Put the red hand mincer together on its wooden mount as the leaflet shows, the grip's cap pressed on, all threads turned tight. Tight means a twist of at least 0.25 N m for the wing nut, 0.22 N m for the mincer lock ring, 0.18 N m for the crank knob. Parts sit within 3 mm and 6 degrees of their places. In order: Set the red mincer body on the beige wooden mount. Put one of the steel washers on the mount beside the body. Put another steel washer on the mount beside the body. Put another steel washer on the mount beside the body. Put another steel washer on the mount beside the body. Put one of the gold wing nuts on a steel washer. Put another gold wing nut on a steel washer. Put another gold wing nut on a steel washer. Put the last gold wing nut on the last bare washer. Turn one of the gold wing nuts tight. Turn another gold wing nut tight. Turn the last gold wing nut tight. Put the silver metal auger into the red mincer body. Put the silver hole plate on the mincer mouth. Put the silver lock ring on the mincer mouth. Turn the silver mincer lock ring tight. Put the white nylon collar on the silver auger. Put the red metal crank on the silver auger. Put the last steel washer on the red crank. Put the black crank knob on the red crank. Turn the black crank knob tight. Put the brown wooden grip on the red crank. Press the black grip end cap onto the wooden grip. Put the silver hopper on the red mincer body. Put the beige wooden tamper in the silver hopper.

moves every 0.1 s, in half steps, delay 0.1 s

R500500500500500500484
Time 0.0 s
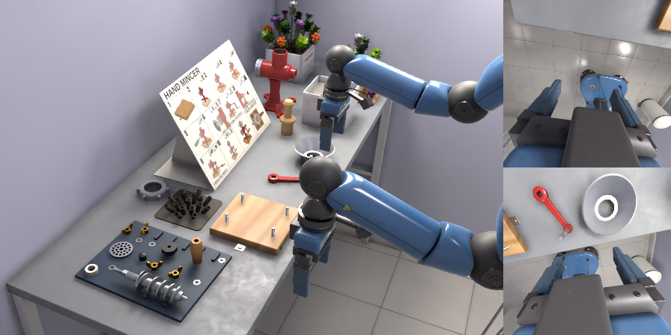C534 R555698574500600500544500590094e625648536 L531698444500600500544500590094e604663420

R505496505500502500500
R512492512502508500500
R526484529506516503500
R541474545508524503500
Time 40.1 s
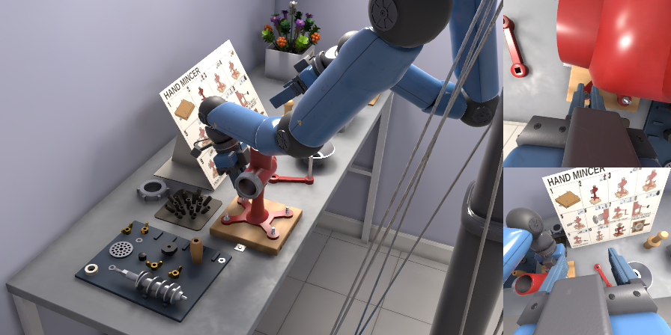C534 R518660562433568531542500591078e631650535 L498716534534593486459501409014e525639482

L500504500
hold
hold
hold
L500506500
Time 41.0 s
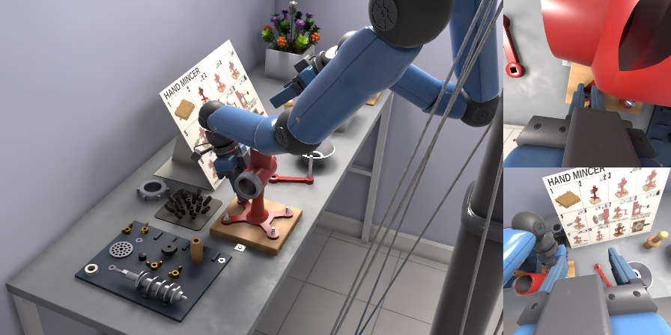C534 R518660562433568531542500591078e631650535 L498718534534593486460501409014e524638483

hold
hold
L502500500500500500510
L502500500500500500508
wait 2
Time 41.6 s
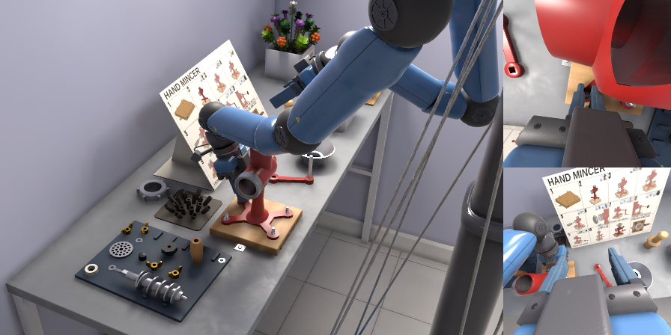C534 R518660562433568531542500591078e631650535 L498719534534593486460501409014e524638483

hold
hold
hold
hold
L498484498
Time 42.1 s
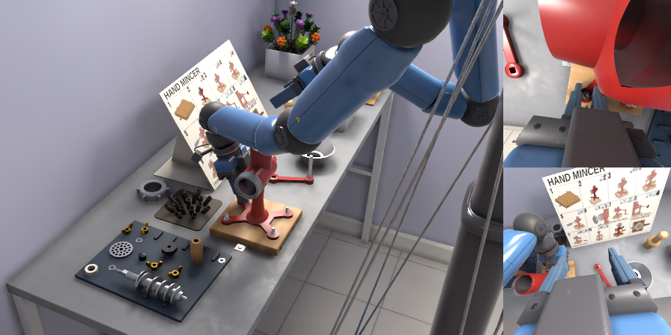C534 R518660562433568531542500591078e631650535 L498719534534593486459501409022e524638483

L498466498500500502504
L493454493499492504500
L484448485495480503500
L468462472493462507500
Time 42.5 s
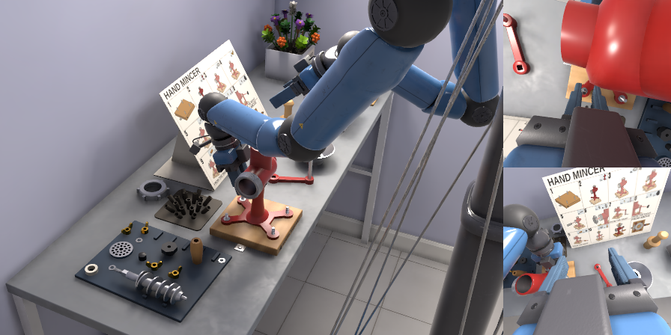C534 R518660562433568531542500591078e631650535 L497711533533594487464500407025e526640480

L451482463490446511500
L444494456488440510500
L444494456488440510500
L445496454488438510500
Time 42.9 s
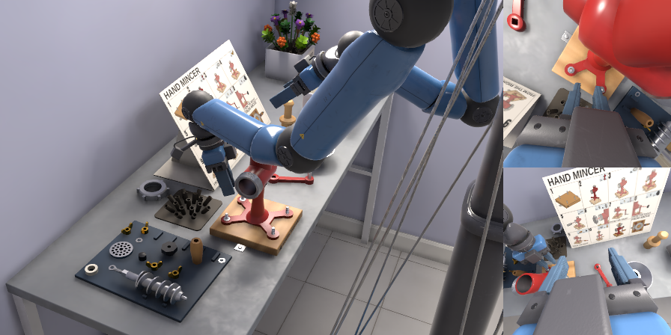C534 R518660562433568531542500591078e631650535 L485707524530595493510490401026e524643472

L447496453490438511500
L447496451490438511500
L450496449488438510500
L450498447488438508500
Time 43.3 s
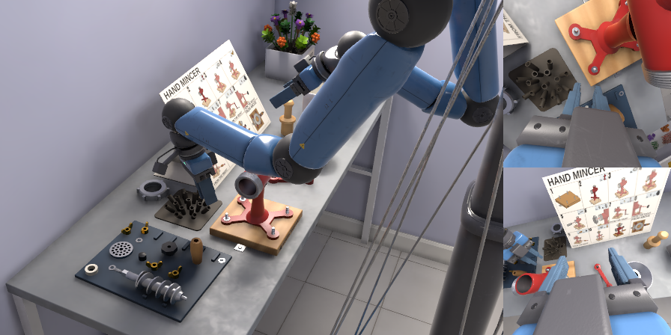C534 R518660562433568531542500591078e631650535 L473706513524597499556485418026e523645466

L450498445490440509500
L453498443492440509500
L455498442493438507500
L455498440491438507500
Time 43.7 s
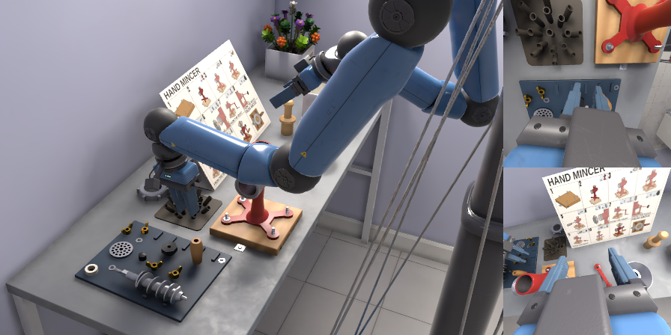C534 R518660562433568531542500591078e631650535 L464706502519598502585485449026e522646461

L458498438491438507500
L460500439493438507500
L460500437495438507500
L463500433495438507500
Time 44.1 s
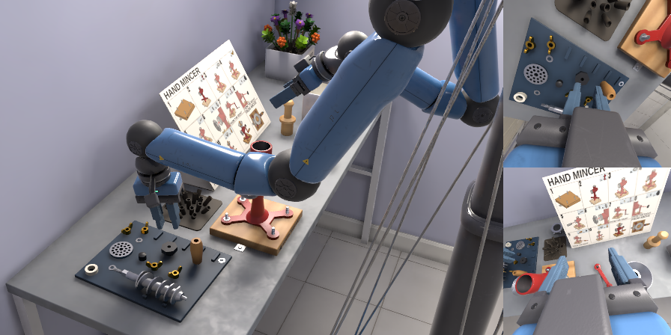C534 R518660562433568531542500591078e631650535 L454706488512599504599488495026e521646456

L465500431493436505500
L469498432495436505500
L471498430495438507500
L473500429495438505500
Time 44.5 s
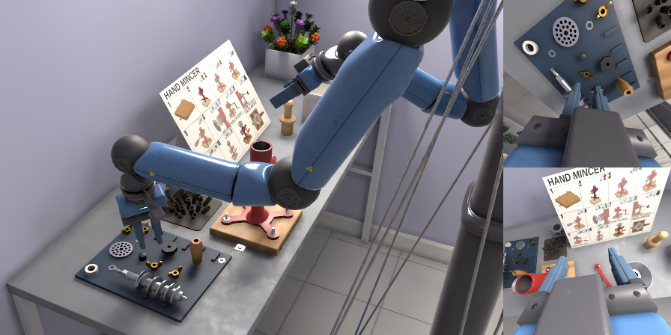C534 R518660562433568531542500591078e631650535 L446705471505600505587494548026e521647449

L471500428497438506500
L474500427497438506500
L478502425497438508500
L480502426497438508500
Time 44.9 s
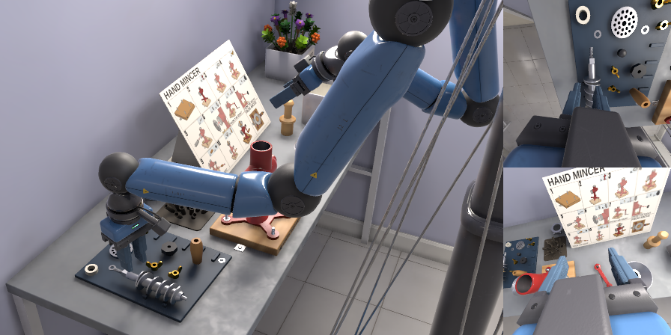C534 R518660562433568531542500591078e631650535 L440706456499600504560497580026e520647446

L482502424497436506500
L485502422499436506500
L485502422499438508500
L487504423499438508500
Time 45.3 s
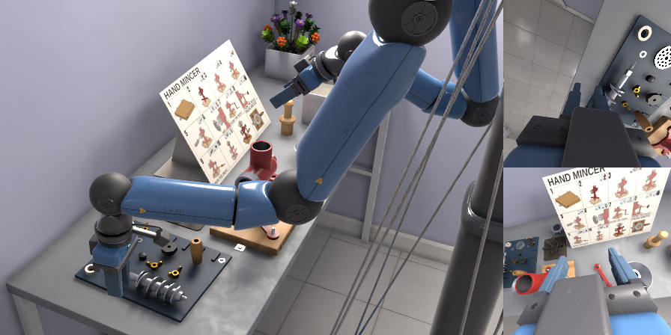C534 R518660562433568531542500591078e631650535 L436706437492600500509501600026e521647440

L488506425499440508500
L490506436499448506500
L492506448499458506500
L496504465499472504500
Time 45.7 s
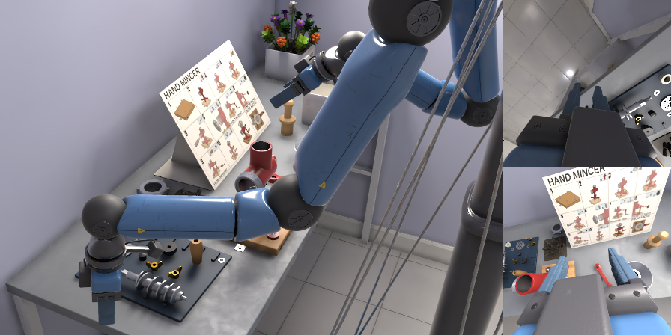C534 R518660562433568531542500591078e631650535 L434708423488599496469500595026e520647436

L497504481500484502500
L497502491500492502500
hold
hold
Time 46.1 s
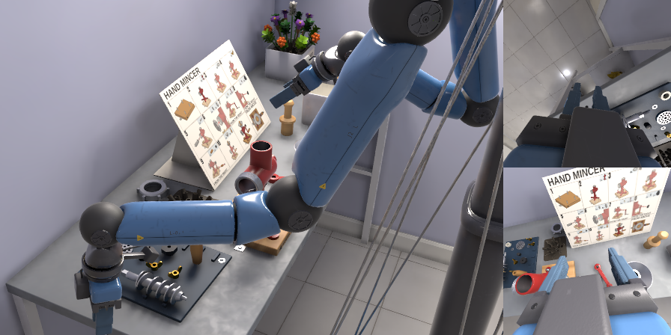C534 R518660562433568531542500591078e631650535 L433708420487599495461500592026e520647435

B500500499
B500500490
B500501475
B500502458
B499503446
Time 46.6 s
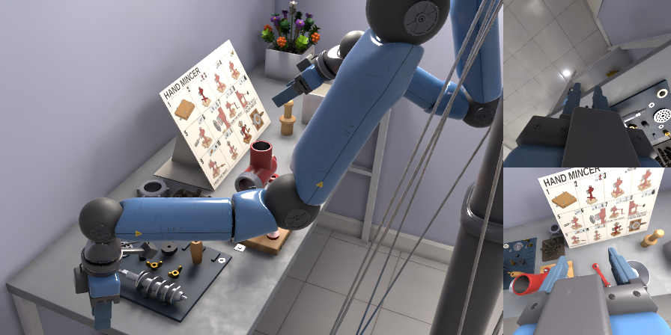C534 R521660565434568533545500589078e633650534 L431708425487599495465500594026e518647438

B499503438
B499502436
B499502440
B499502449
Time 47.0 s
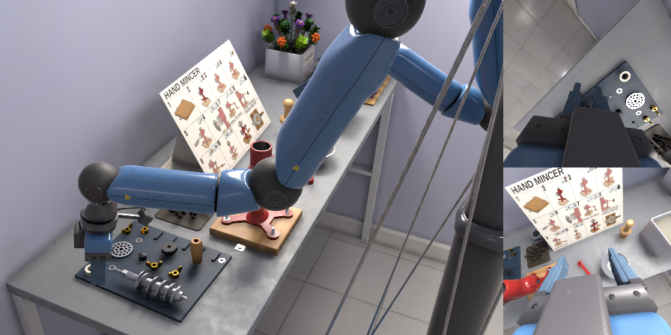C534 R537660576441568544561500580078e641650525 L424708455486599498482500598026e511647452

B499502462
B499501478
hold
hold
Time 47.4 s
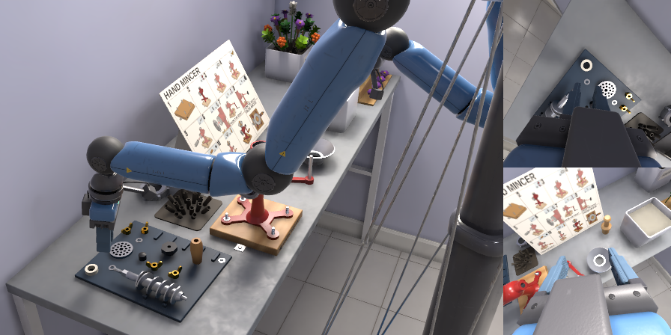C534 R549660582447568551570500572078e646650518 L422708476486599499495500600026e509647462

hold
hold
hold
L500510500
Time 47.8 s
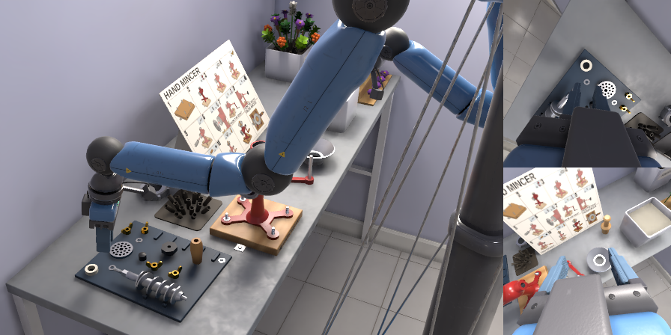C534 R549660582447568551570500572078e646650519 L422708475486599499494500600026e509647461

L498522500
L496528499
L496528499500498500500
L498520500
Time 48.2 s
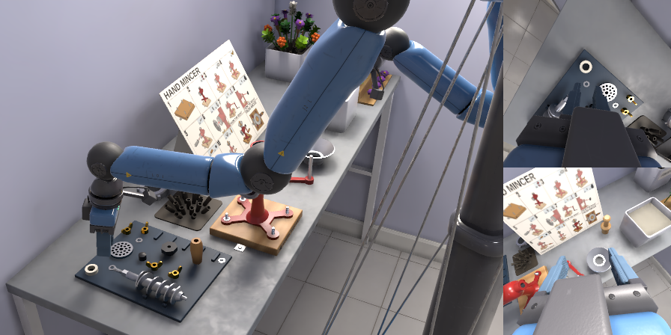C534 R549660582447568551570500572078e646650519 L421713475486599499494500600026e507646462

L498508502
L500502502
hold
hold
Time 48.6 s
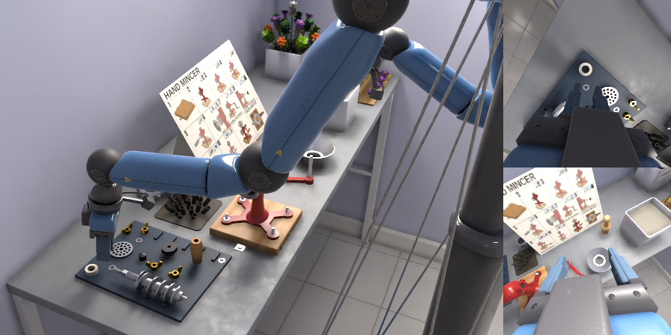C534 R549660582447568551570500572078e646650519 L421715476486599499494500600026e507646462

hold
hold
L500510500
L500520500
L500530500
